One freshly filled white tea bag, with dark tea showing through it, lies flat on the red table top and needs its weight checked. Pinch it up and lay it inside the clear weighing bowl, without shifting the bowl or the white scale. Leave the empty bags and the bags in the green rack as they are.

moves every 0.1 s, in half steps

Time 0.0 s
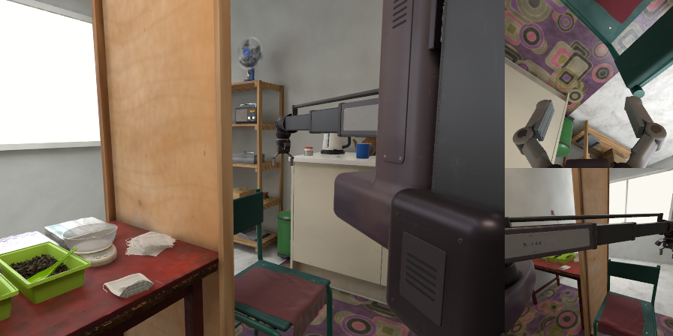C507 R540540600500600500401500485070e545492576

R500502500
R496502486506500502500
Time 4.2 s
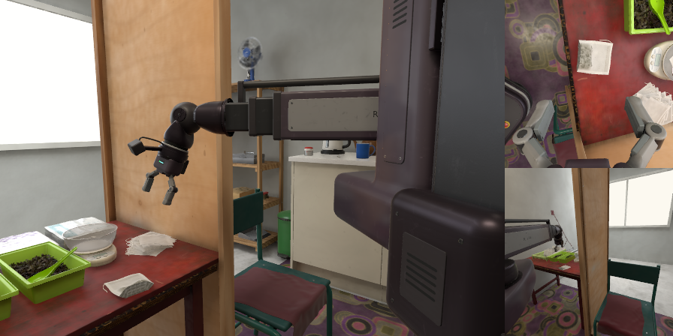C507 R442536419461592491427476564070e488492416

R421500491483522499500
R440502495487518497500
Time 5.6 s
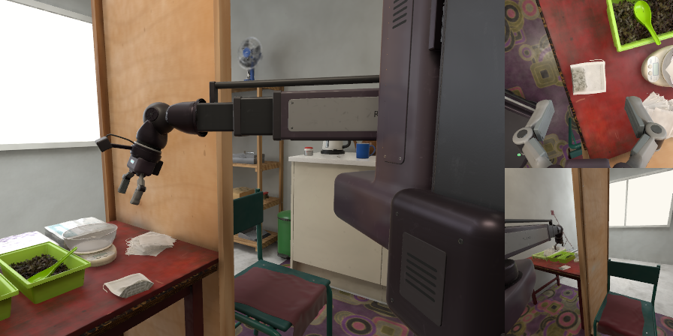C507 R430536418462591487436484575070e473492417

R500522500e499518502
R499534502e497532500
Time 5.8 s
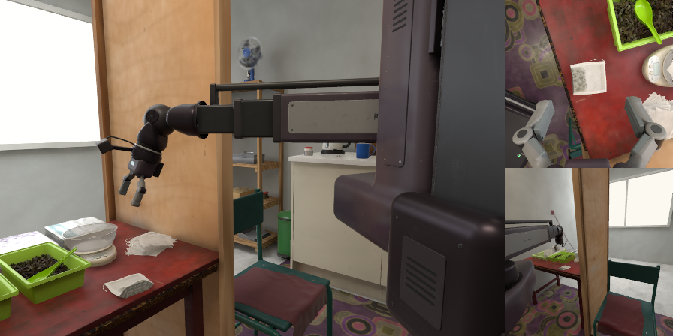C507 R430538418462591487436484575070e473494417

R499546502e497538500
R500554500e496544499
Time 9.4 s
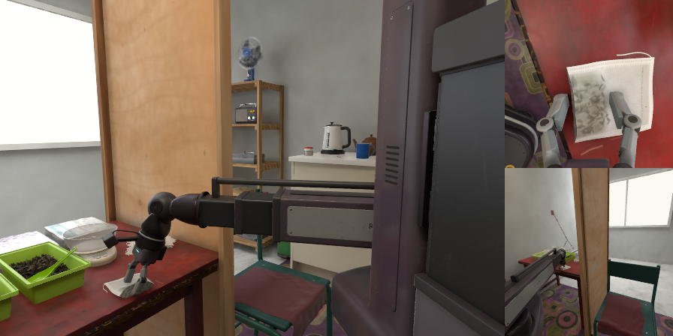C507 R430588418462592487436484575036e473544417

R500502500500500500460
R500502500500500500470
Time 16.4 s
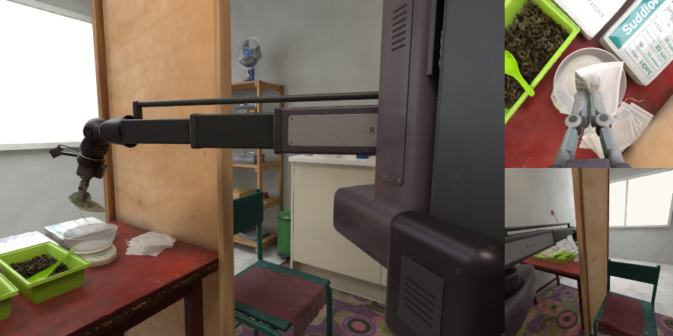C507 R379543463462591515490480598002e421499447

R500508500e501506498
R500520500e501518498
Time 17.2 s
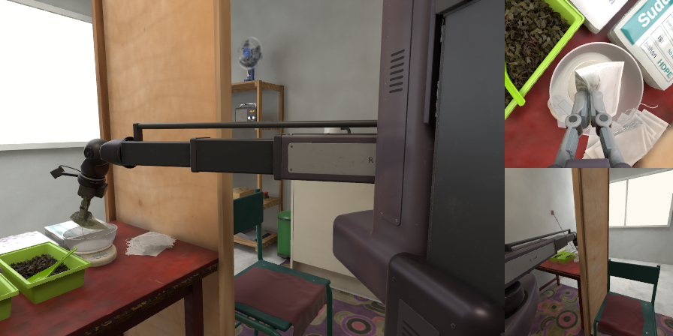C507 R379559463463592514490481598002e421513447

R500554500e500542500
R500556500e500542500
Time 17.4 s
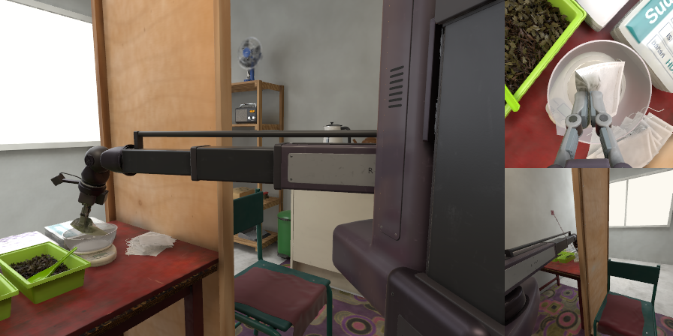C507 R379562463463592514490481598002e421518447

R500556500e498544499
R500556500e498544499
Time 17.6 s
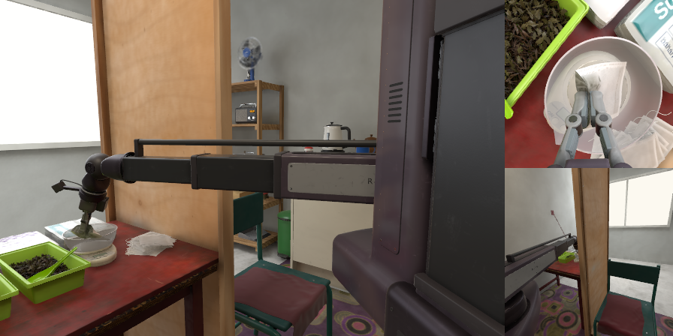C507 R379568463463592514490481598002e421523447

R500556500e500544500
R500552500e501544498
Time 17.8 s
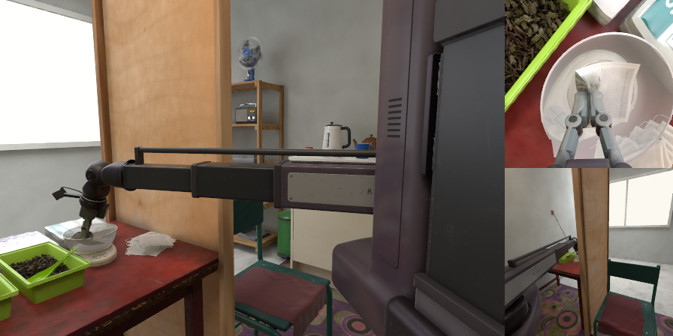C507 R379573463463592514490481598002e421528447

R500540500e505540497
R500524500e504524498
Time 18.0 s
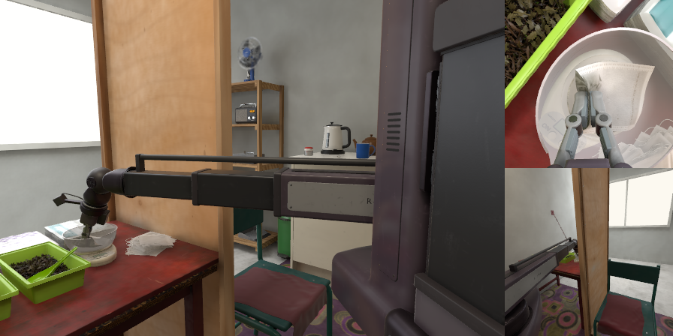C507 R379577463462591515490480598002e421532447

hold
hold
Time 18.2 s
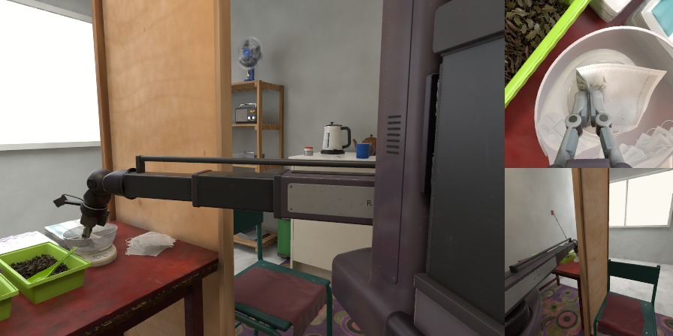C507 R379577463462591515490480598002e421533447

hold
hold
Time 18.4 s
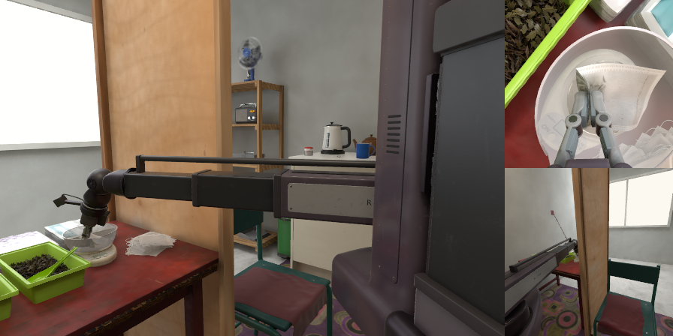C507 R379577463462591515490480598002e421533447

R500502500500500500519
hold
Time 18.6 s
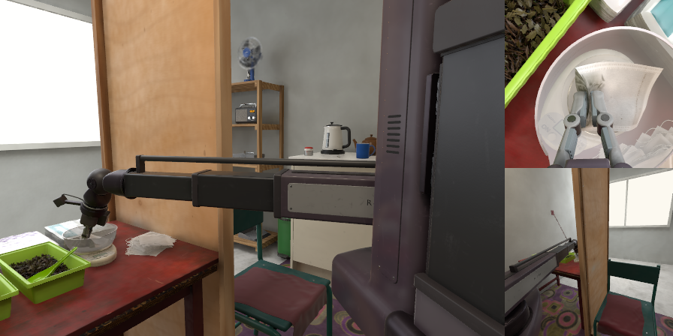C507 R379577463462591515490480598007e421533447

hold
hold
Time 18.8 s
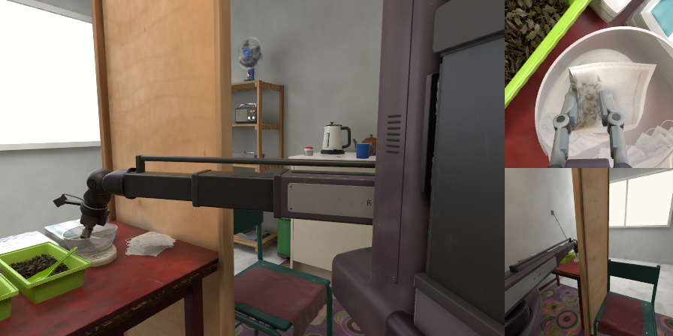C507 R379577463462591515490480598021e421533447

hold
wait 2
R502492501e500490500
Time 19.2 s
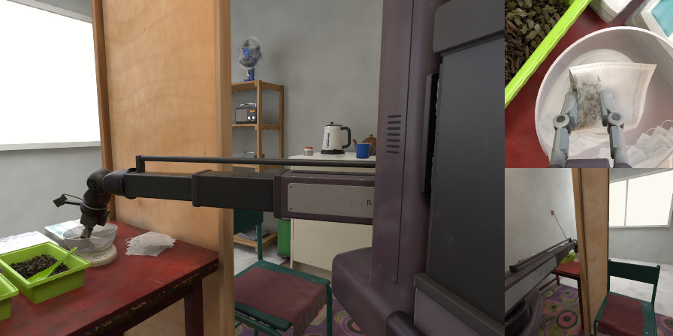C507 R379577463462591515490480598021e421533447

R502474501e500472500
R500458500e501460498
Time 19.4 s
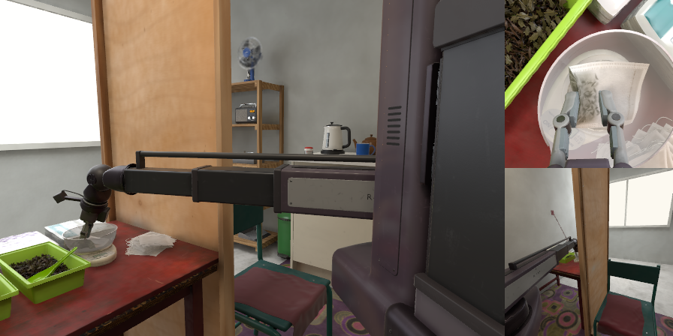C507 R379573463462591515490480598021e421530447

R500450500e504456498
R500448500e505456497
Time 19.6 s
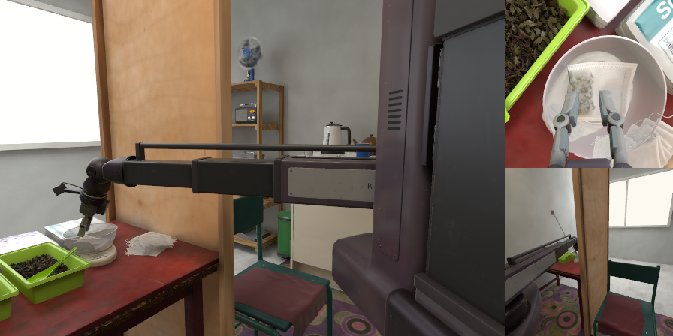C507 R379568463461591515490480598021e421525447

R500448500e504456498
R500454500e500458500
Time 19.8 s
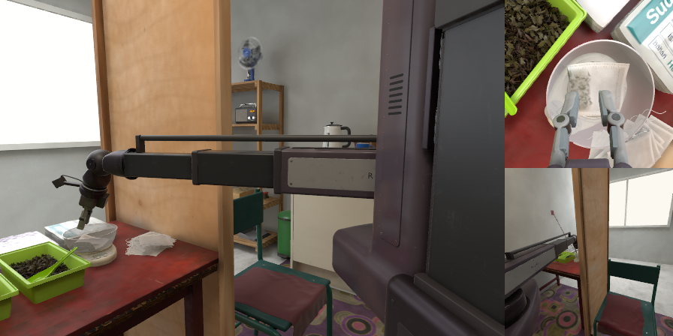C507 R379563463461591515491480597021e422520447

R500468500e496464502
hold
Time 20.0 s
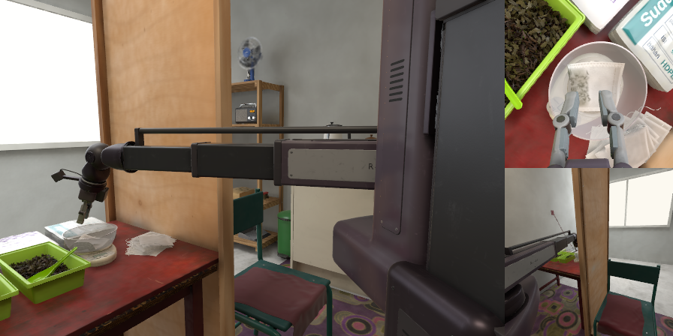C507 R379559463462591515490480598021e421516447

hold
hold
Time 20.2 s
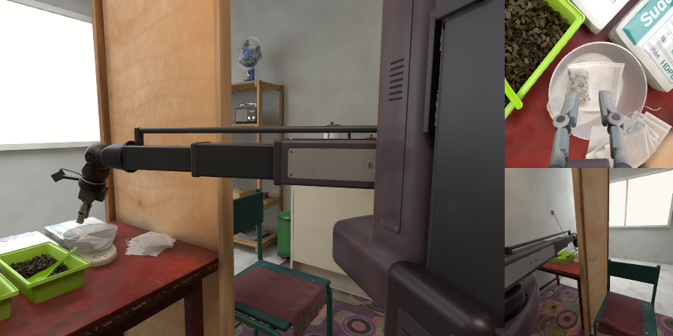C507 R379560463462591515490480598021e421515447

hold
R523502487500500500540
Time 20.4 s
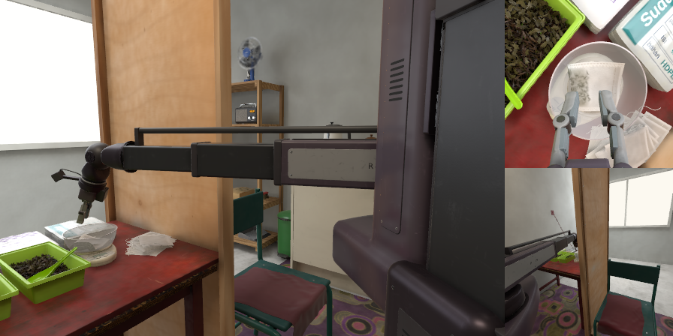C507 R380560463462591515490480598021e421516447

R546504475500500500540
R562502467500500500540
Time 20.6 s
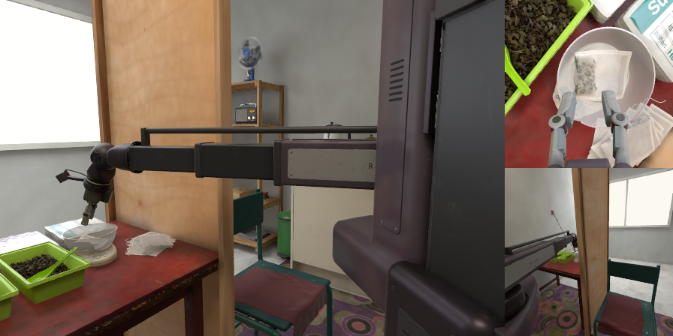C507 R386560459462591515490480598032e426516444

R564502464500500497540
R567504464500500497532
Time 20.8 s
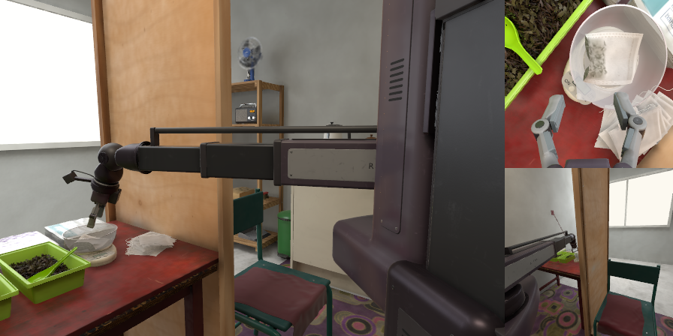C507 R393560455463592514490480598057e433516440

R564504464
R554504471
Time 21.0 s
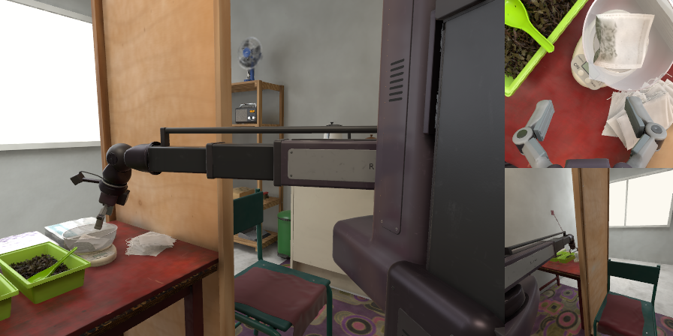C507 R400560451463592515490480598070e440516437

R539504480
R520504488
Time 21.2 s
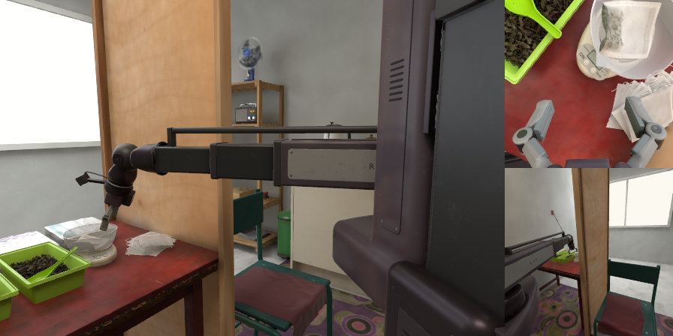C507 R404560450463592515490480598070e445516434

hold
hold
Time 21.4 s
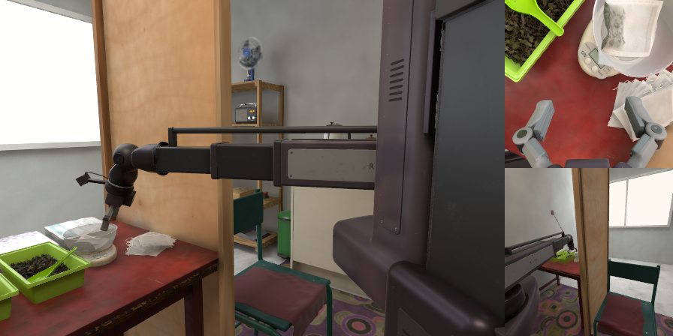C507 R404560449463592515490480598070e446516434

hold
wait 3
R502502501
